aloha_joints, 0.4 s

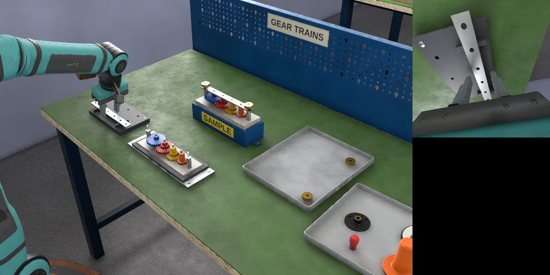R joints 4 -5 118 19 61 -79, 608 30 41, 13 28 -95, -92 40 0, 42. Camera -459 -861 834, 74 37 -56, 42 -91 -5
[0.064, -0.079, 2.068, 0.337, 1.062, -1.373, 0.38]

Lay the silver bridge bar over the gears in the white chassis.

[0.063, -0.077, 2.073, 0.339, 1.056, -1.375, 0.38]
